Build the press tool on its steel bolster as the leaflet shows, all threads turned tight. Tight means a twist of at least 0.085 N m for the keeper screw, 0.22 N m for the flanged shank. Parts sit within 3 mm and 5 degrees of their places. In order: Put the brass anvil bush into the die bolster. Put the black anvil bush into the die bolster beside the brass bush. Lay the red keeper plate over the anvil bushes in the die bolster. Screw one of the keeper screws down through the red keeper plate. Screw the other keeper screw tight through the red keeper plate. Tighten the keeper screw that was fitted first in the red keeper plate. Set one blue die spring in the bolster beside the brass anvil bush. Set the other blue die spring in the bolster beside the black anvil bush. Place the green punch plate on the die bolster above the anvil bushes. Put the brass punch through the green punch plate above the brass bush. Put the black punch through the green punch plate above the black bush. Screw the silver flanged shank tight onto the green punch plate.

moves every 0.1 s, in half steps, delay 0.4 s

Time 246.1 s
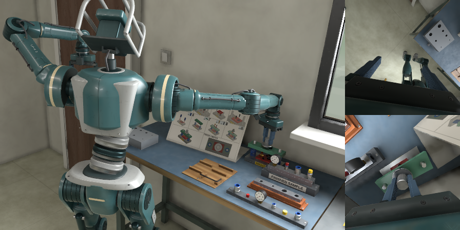C521 R625668620500600500459500591028e580599561 L395610653500600501598500482110e339545603

R500500500498624499500
R500500500500624500500
R500500500500624500500e502494501
R500500500500624500500
R500500500500624500500
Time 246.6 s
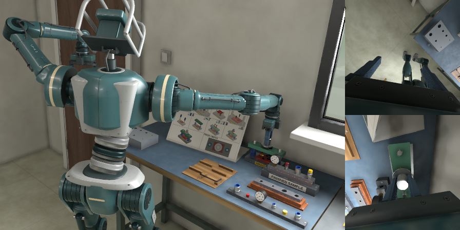C521 R625668620500600500563500577028e580600561 L395610653500600501598500482110e339545603

R500500500500598500500
R500500500499550502500
hold
hold
R500500500500500500510
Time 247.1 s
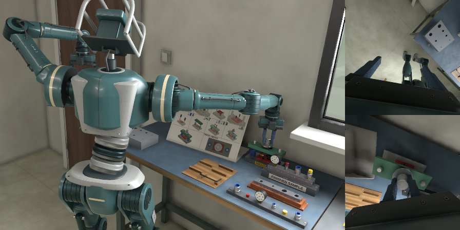C521 R625668620500600501598500479028e580599561 L395610653500600501598500482110e339545603

R500500500500500500507
hold
hold
R500500500500492500500
R500500500500450500500
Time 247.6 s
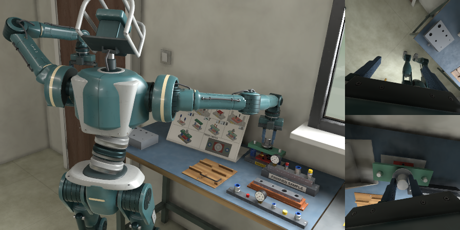C521 R625668620500600500594500466037e580599561 L395610653500600501598500482110e339545603

R500500500500404500500
R500500500499382502500
R500500500499378502500
R500500500500376500500
R500500500500376500500
